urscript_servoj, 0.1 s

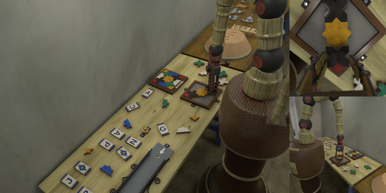R joints 50 15 51 109 -3 5 -72, 259 -274 904, -1 0 -100, 42 -91 -1, 58. Torso joints 392. Base. Camera 252 1014 1963, 26 -70 -67, -96 -28 -8
servoj([0.8727, 0.2610, 0.8951, 1.8983, -0.0451, 0.0942, -1.2651])
rq_move(143)
set_torso([0.392])
set_base([0.000, 0.000, 0.0000])

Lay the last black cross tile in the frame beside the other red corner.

servoj([0.8756, 0.2638, 0.8973, 1.8968, -0.0462, 0.0911, -1.2669])
rq_move(154)
